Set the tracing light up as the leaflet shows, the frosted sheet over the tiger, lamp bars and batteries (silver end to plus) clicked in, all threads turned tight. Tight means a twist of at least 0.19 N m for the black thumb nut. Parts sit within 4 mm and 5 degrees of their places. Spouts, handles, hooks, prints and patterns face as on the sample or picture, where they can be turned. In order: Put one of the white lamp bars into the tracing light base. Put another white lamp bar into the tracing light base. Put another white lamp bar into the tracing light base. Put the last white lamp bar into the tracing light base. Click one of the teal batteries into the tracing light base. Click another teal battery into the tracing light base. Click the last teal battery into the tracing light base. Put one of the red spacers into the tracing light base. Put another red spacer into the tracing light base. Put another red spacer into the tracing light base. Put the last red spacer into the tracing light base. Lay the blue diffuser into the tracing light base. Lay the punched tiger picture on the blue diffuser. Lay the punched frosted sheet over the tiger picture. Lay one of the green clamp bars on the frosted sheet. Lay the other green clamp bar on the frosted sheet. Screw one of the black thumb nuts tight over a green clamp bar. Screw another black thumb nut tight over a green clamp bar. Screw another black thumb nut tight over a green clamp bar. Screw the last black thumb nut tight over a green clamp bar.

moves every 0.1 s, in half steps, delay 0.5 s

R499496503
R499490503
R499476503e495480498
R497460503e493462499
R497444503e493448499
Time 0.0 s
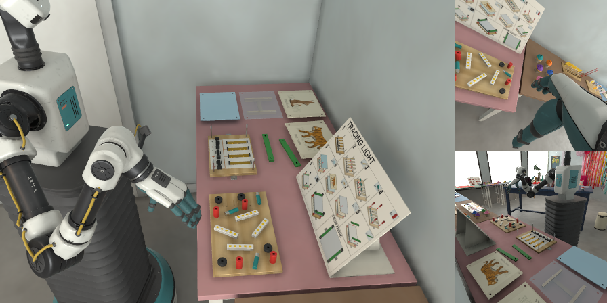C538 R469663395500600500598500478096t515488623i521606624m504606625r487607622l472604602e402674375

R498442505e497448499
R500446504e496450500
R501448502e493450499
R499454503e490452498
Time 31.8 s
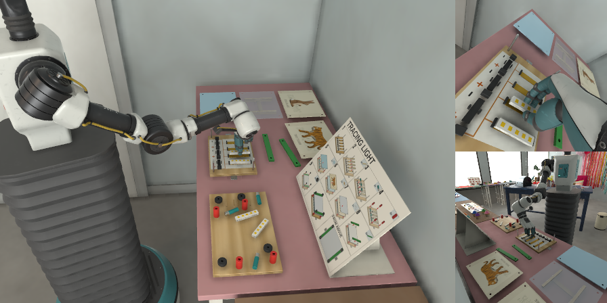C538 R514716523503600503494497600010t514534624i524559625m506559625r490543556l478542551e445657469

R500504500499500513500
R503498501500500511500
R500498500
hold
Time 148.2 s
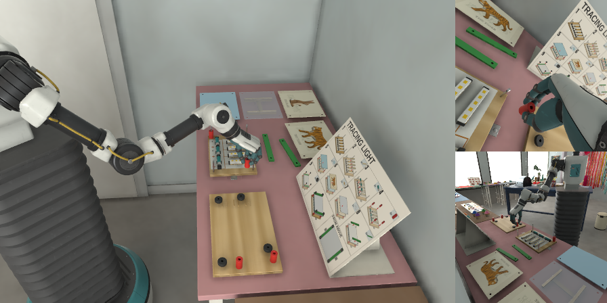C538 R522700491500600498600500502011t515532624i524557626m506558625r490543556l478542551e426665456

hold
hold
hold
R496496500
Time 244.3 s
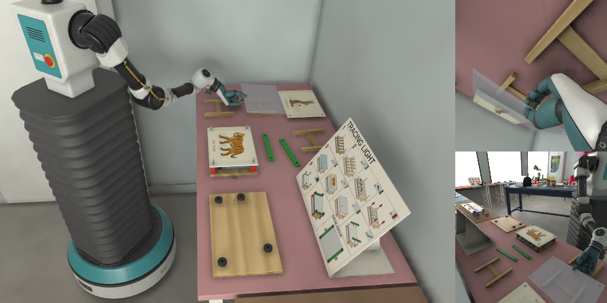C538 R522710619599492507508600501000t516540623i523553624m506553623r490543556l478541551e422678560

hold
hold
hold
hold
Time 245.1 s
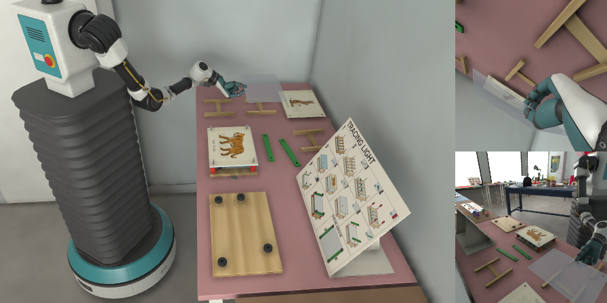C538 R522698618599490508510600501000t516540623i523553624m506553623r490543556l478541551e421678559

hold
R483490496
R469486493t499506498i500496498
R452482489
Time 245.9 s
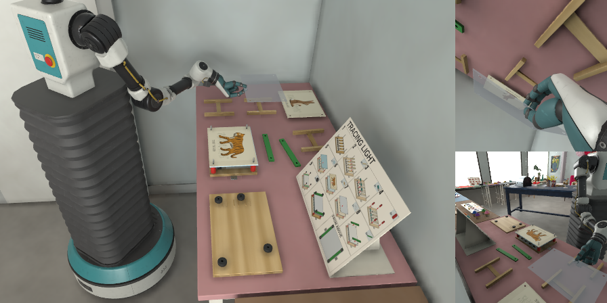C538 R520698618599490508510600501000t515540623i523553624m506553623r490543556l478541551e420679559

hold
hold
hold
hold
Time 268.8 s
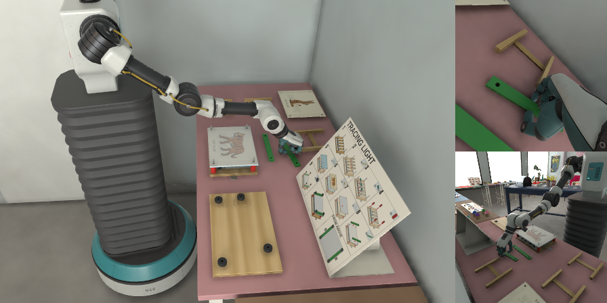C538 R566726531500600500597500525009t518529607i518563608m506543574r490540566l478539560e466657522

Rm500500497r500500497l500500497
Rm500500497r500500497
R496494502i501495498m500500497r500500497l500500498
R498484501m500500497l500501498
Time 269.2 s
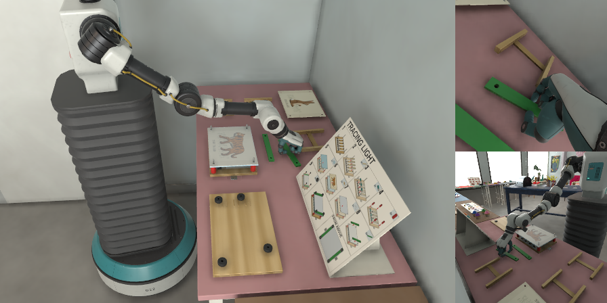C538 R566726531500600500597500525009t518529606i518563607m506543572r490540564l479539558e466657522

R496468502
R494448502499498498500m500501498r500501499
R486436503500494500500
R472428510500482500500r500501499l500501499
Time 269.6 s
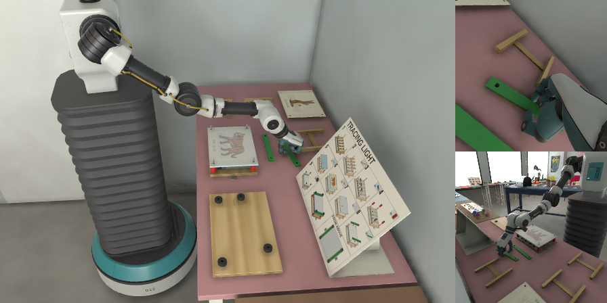C538 R566726531500600500597500525008t518530607i518563608m506543568r490540561l479539555e466657522

R455432516500472500500
R443450524500464500500
R437468526500460500500r499501499
R435480527501458502500
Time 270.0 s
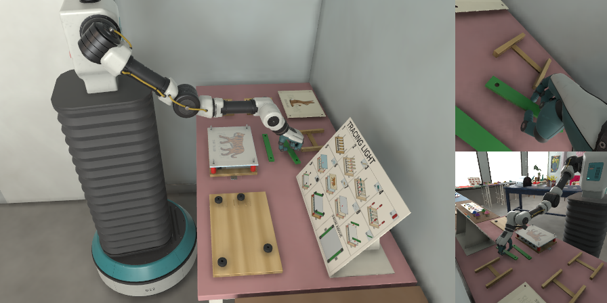C538 R565721531500600500597500526008t518530607i518562608m506544566r490540559l479540553e464659522

R435484525501458502500
R436486524501460502500
R435488525500458500500
R435488527500458500500
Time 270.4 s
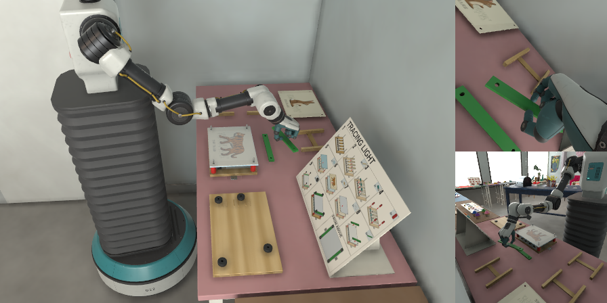C538 R557709534501600500590499543009t518530607i518562608m506545565r490541558l478541552e456667519

R435488527500458500500
R437486526501460502500
R437488526501460502500
R437486526501460502500
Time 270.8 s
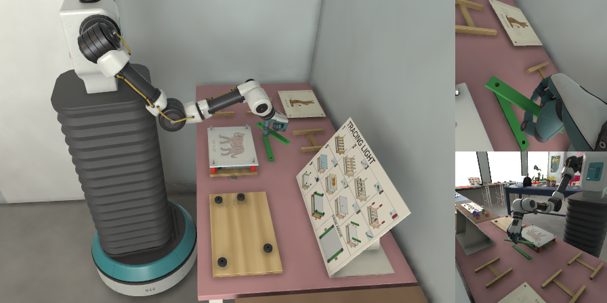C538 R546706538500600500577500564009t518530607i518562608m506545565r490542557l478541552e451671517

R435488527501460502500
R437486526500460500500
R437488526500460500500
R437486526498458501500
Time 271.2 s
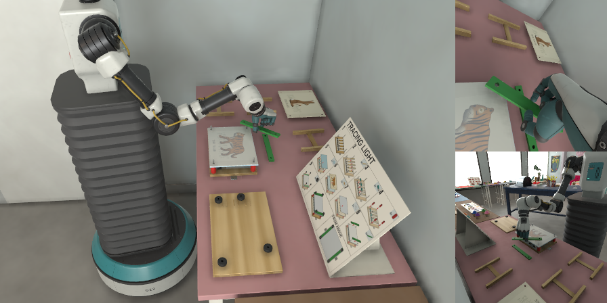C538 R532704544501600500554500584009t518530607i518562608m506545565r490542557l478541552e445675517

R437486526499460503500
R435490527501460502500
R440500523501462502500
R457516518500474500500
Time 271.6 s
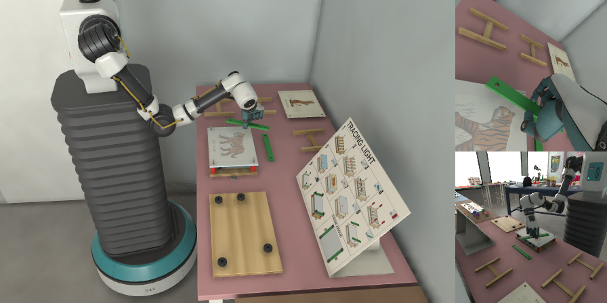C538 R520702548501600500529500596009t518530607i518562608m506545565r490542557l478541552e441677518

R476528510500486500500
R491522504
hold
hold
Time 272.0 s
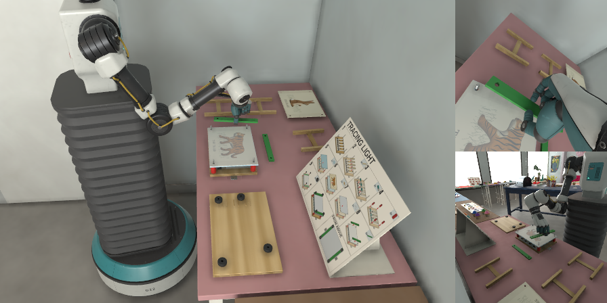C538 R508701553500600500502500600009t518530607i518562608m506545565r490542557l478541552e437678523

R499498503
hold
R499502503498500501500
R499512503499498503500
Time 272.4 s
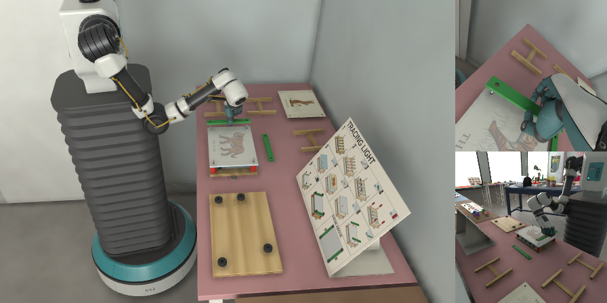C538 R504705555500600500493500600009t518530607i518562608m506545565r490542557l478541552e435679524

R500518504
R499518503
R499510503
R498504501
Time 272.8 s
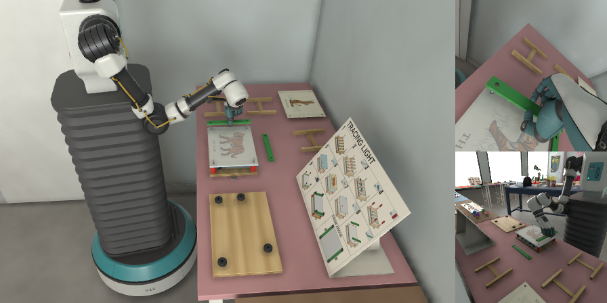C538 R504705555500600500493500600009t518530607i518562608m506545565r490542557l478541552e435679524

hold
hold
hold
hold
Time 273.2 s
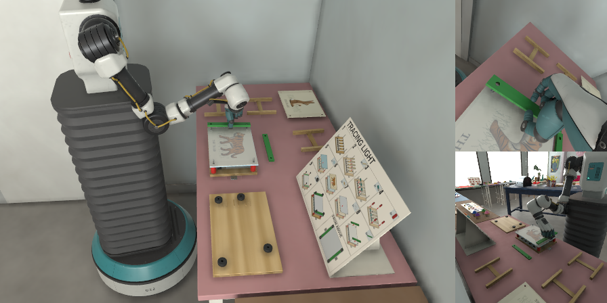C538 R504709555499600500492500600009t518530607i518562608m506545565r490542557l478541552e435679524

hold
R498498501
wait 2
R499492503
R499486503
R499482503
R498484501
hold
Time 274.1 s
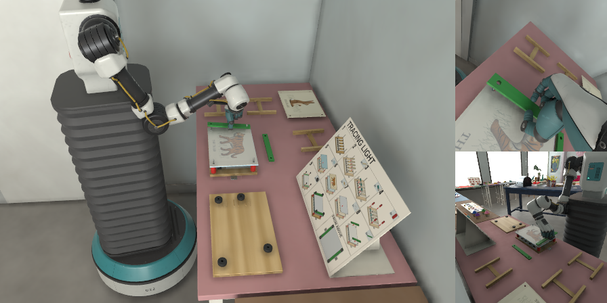C538 R504709555499600500492500600009t519530607i518562608m506545565r490542557l478541552e435679524

R498494501
hold
hold
R497496503501500491500
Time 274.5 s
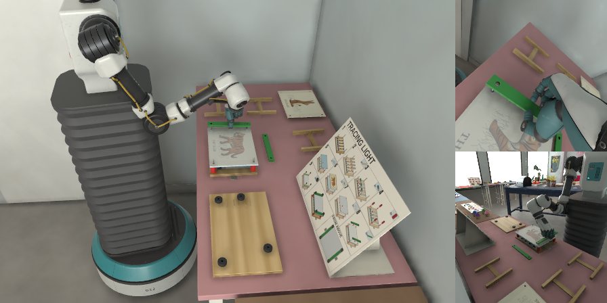C538 R505707555499600500492500600009t519530607i518562608m506545565r490542557l478541552e435679524

R497496503500500485500
R496500502501500487500
R496502502
R498506501
R498510501
R498508501
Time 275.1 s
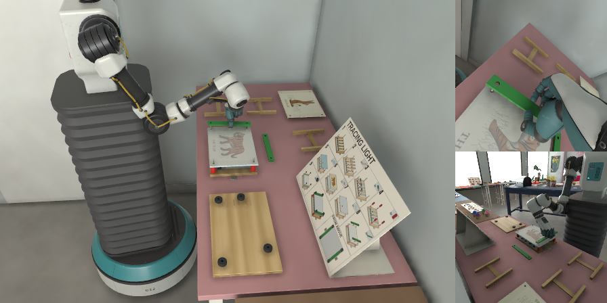C538 R505707555501600500492500600009t519530607i518562608m506545565r490542557l478541552e435679524

hold
hold
R499490503
R499484503
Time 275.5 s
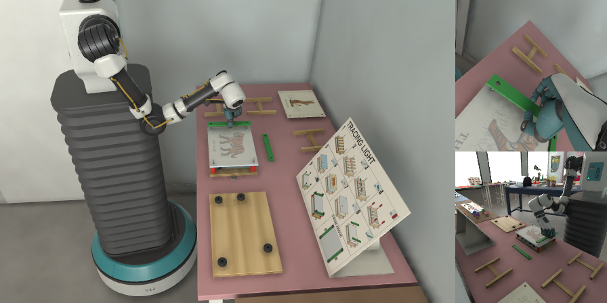C538 R505708555506600501492500600009t519530607i518562608m506545565r490542557l478541552e432680524

R499482503
R496486502
R498490501
hold
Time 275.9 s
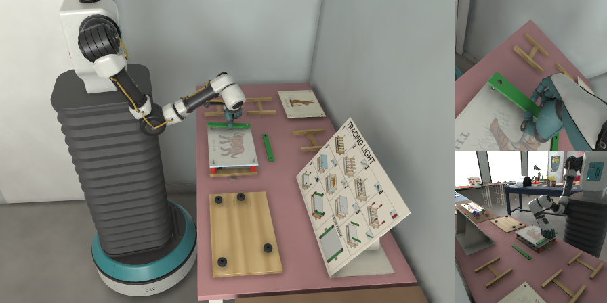C538 R505709555506600500492500600009t519530607i518562608m506545565r490542557l478541552e432680524

hold
hold
R498498501500500496500
R496500502499498492500
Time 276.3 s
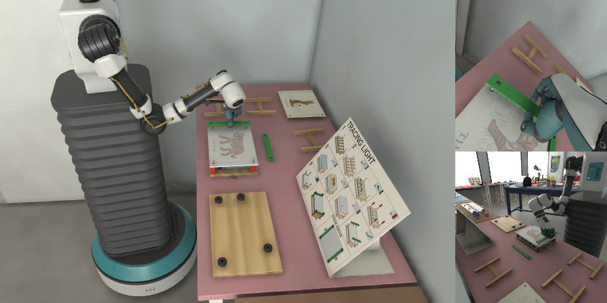C538 R505706555506600500492500600009t519530607i518562608m506545565r490542557l478541552e432680525

R496502502500498494500
R497506503
R499508503
R498510501
R498506501
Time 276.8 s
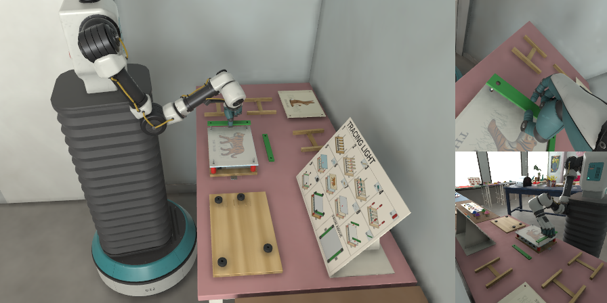C538 R505706555508600501492500600009t519530607i518562608m506545565r490542557l478541552e431680525

hold
Rt498503498r500501500
hold
hold
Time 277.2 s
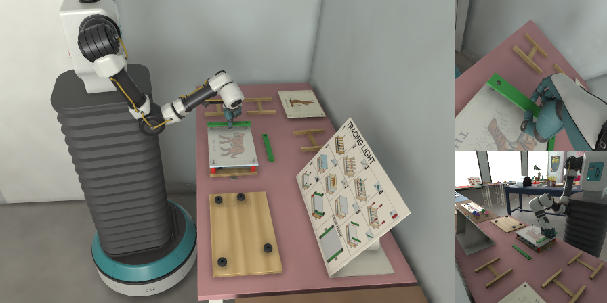C538 R505708555510600500491500600009t519530607i518562608m506545565r490542557l478541552e431681525

R499490503
R499484503
R499482503
R499486503
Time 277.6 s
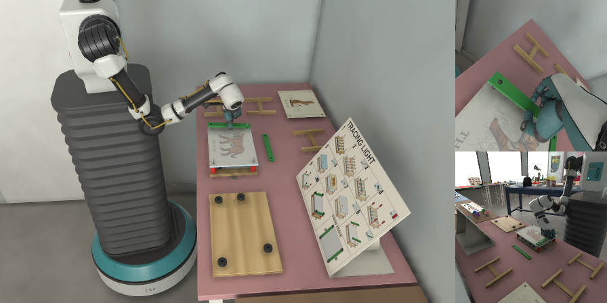C538 R505709555510600500491500600009t518530607i518562608m506545565r490542557l478541552e431681525

R498490501
hold
hold
hold
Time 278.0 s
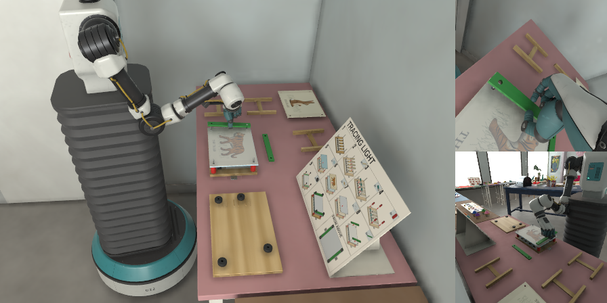C538 R505708555510600500491500600009t518530607i518562608m506545565r490542557l478541552e431681525

R496504502501504502500
R496510502500506504500
R496512502500506504500
R498510501
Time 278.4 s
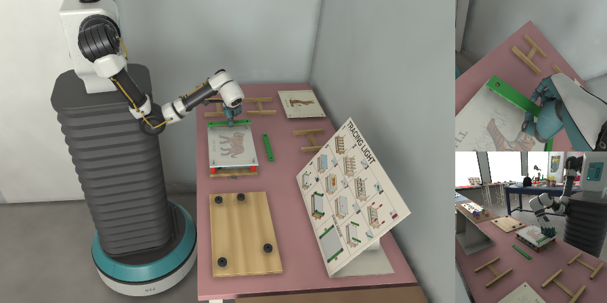C538 R505706555510600501491500600009t517530607i518562608m506545565r490542557l478541552e431680525

R499506503
hold
Rt501503498
hold
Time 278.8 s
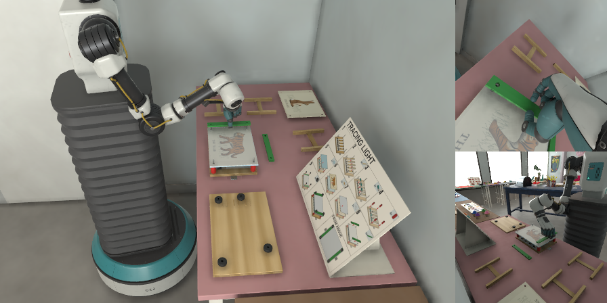C538 R504707555508600500493500600009t517530607i518562608m506545565r490542557l478541552e431681525

hold
R498490501
R498484501
R498482501
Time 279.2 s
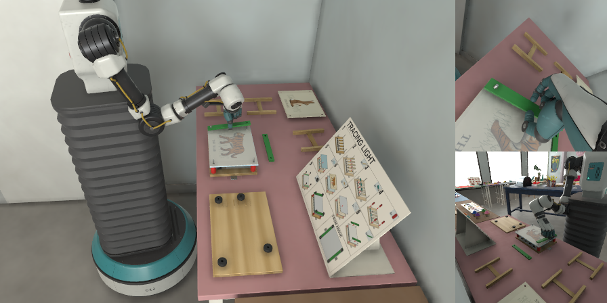C538 R504709555507600500494500600009t517530607i518562608m506545565r490542557l478541552e430681524

R499486503
R499490503
hold
hold
hold
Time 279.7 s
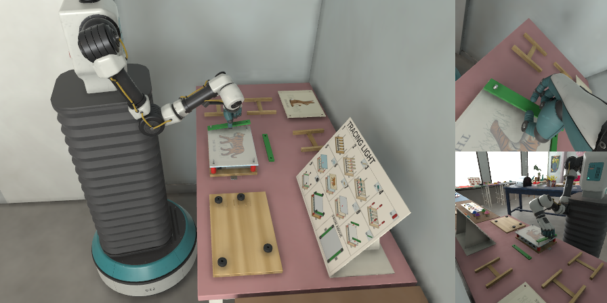C538 R504708555507600500494500600009t517530607i518562608m506545565r490542557l478541552e431681524

R501496502500500511500
R503496501498502522500
R504494500498502527500
R504494500497500525500
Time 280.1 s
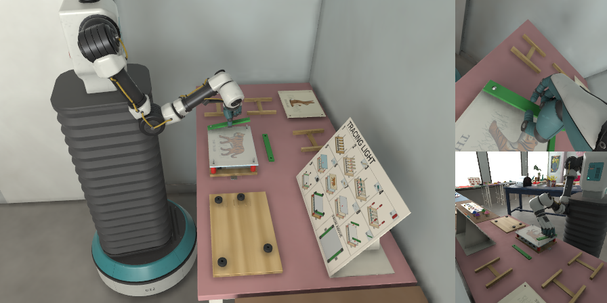C538 R504706555507600500494500600009t518530607i518562608m506545565r490542557l478541552e431681525

R503494501499500518500
hold
hold
hold
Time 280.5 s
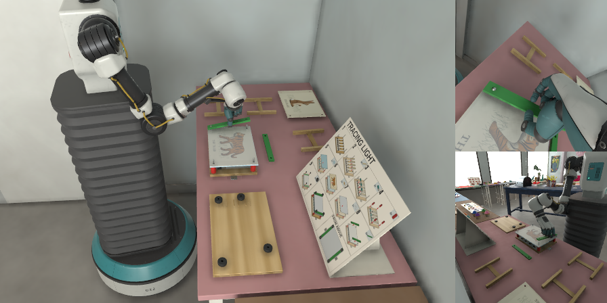C538 R504706555498600500495500600009t518530607i518562608m506545565r490542557l478541552e436679524

R499498503499500507500
R499498503498498516500
R501498502498496522500
R501496502500498522500
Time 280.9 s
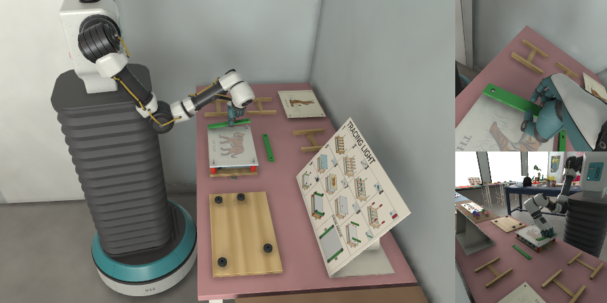C538 R505706555488599499495500600009t518530607i518562608m506545565r490542557l478541552e440677523

hold
R499496503500500504500
hold
hold
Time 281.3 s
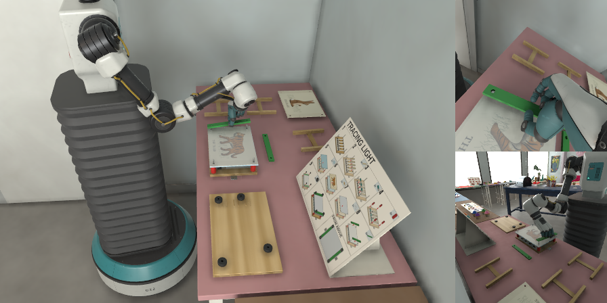C538 R504706555481598499494500600009t518530607i518562608m506545565r490542557l478541552e442676524

R496498502
R496500502
R497504499499500503500
R498506501499502503500
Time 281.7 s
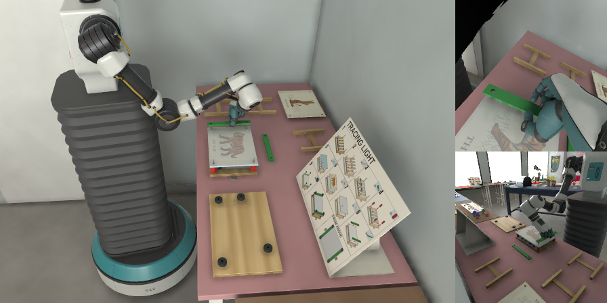C538 R505705555474596498493500600009t518530607i518562608m506545565r490542557l478541552e446674523

R498510501
R496508502
R496504502
hold
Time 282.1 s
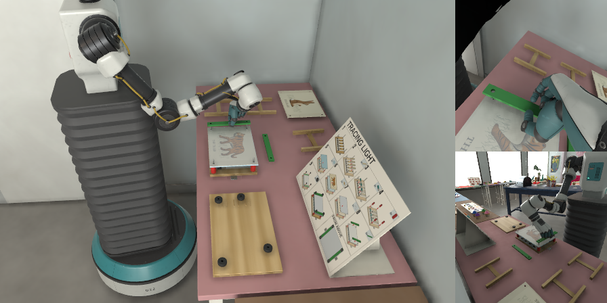C538 R504706555473596498493500600009t518530607i518562608m506545565r490542557l478541552e445674523

hold
hold
R498504501
R498510501
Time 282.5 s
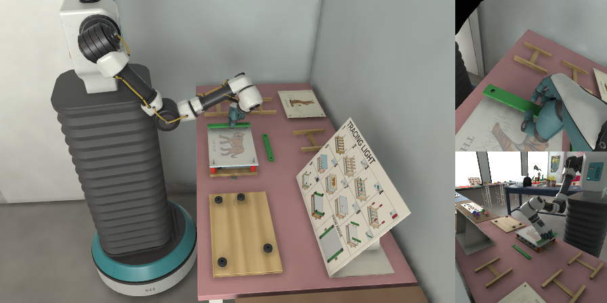C538 R504708555472596498494500600009t518530607i518562608m506545565r490542557l478541552e445674523

R498514501
R498514501
R498510501
R496508502
hold
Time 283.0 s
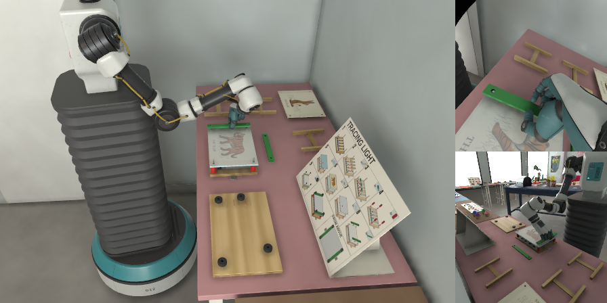C538 R504709555472596498494500600009t518530607i518562608m506545565r490542557l478541552e445674523

hold
R498504501t500501499i500497499
R498502501t500500501i500499500
Rt500498500i500502500
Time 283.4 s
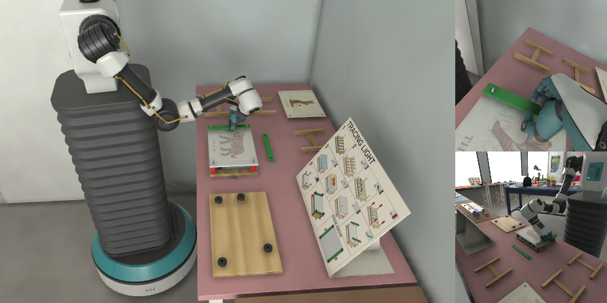C538 R505711555473596498494500600009t518530606i518563608m506545565r490542557l478541552e445674523

R499496503t500495501i500504500
R498476501t499493500i499507500m500499502r500500502l500500502
R500458500500504500500t499496500m500499505r500500503l500500503
R513450495498518496500m500500506r500498506l501498505
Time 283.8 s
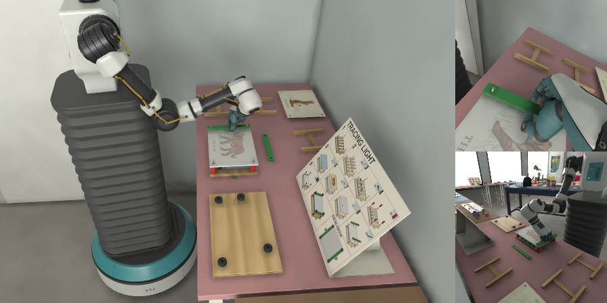C538 R504712555473596498494500600009t518530607i518563608m506545565r490542557l478541552e445674523

R524456490500530494500m500500506
R531474485500538494500m500500505l500500502
R533492484500540494500r500500502l500500502
R533504486499542492500r500500502
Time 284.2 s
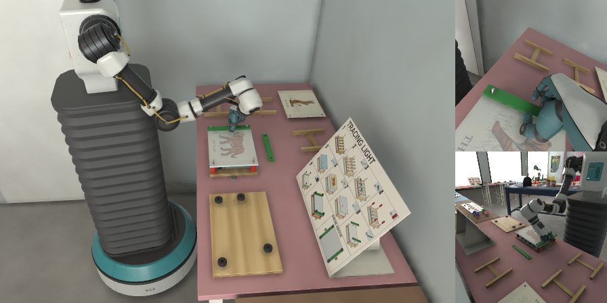C538 R505708555472596498495500600017t518524607i517569608m506544567r490542559l478541554e445674523

R533506486499542492500l501499502
R533506486497542493500r500500501
R533508486497542493500
R533506486496542491500
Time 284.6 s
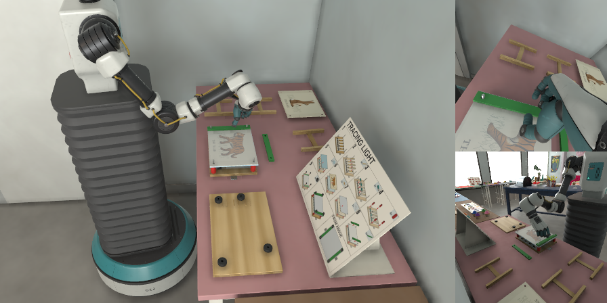C538 R510703553476597503514501599018t517524607i517570608m506543573r490540564l478540557e445675520

R533506486495542493500
R531506487495542493500
R531508487495542493500
R531506487495540493500
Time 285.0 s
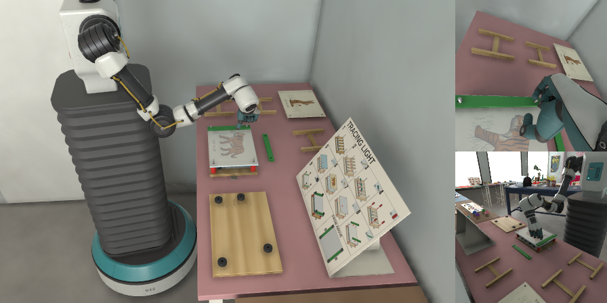C538 R518705550483598508545501589018t517524607i517570608m506544574r490540566l479539559e442677516

R534506488493542494500
R534506488491542495500
R534506488491542495500
R534506488491540495500
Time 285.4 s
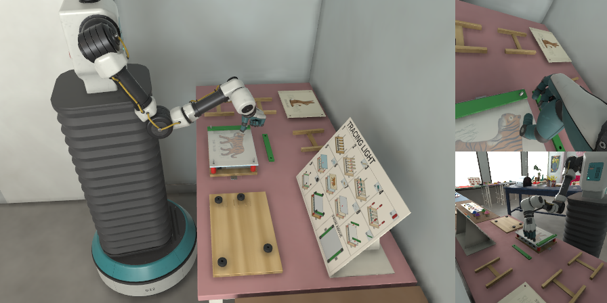C538 R525707547489599509568500573018t517524607i517570608m506544574r490541566l479539560e439678517

R534506488493542494500
R534508488492542497500
R534512488492542497500
R532526489492540497500
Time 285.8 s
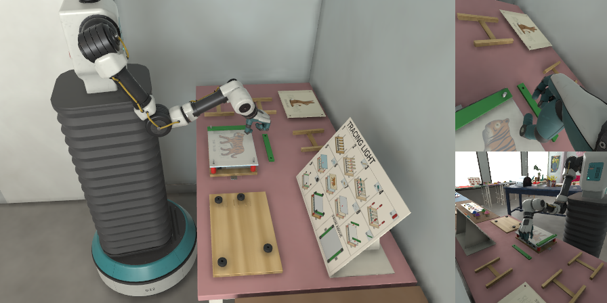C538 R532709544495600507586501551018t517524607i517570608m506544574r490541566l479539560e438678521

R528540490493534499500
R517546495495522498500
R507542497497512499500
R499526498
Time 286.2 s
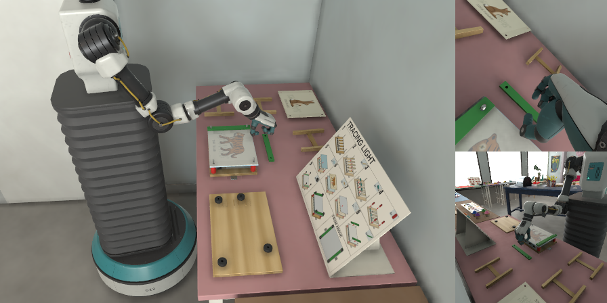C538 R540711541498600503597501525018t517524607i517570608m506544574r490541566l479539560e440677526

R497510499
hold
hold
hold
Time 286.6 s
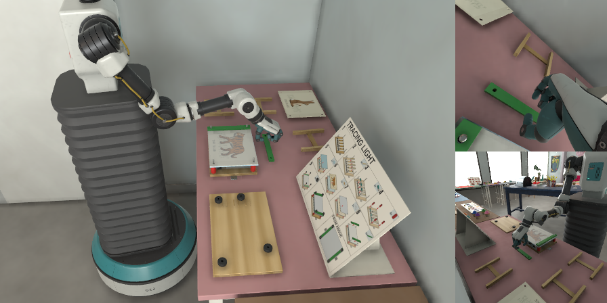C538 R544720539499600500600501508018t517524607i517570608m506544574r490541566l479539560e441675528

R501500502
R503506501499498498500
R501514502
R498522501
R496520502
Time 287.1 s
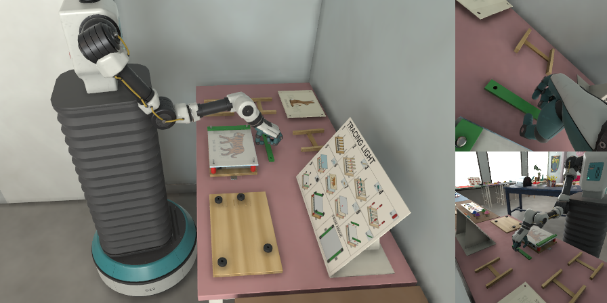C538 R544721539499600500600501507018t517524607i517570608m506544574r490541566l479539560e441676528

R498512501
hold
hold
hold
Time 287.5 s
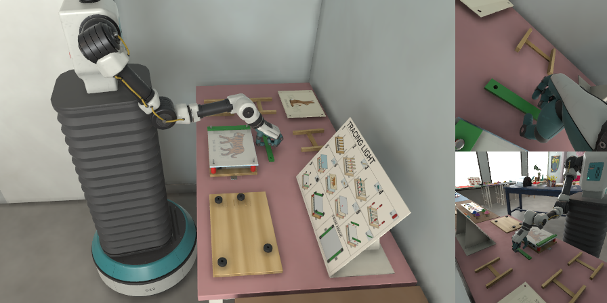C538 R544725539500600500600500508018t517524607i517570608m506544574r490541566l479539560e441675528

hold
Rt500505500i500495500
hold
Ri500495500
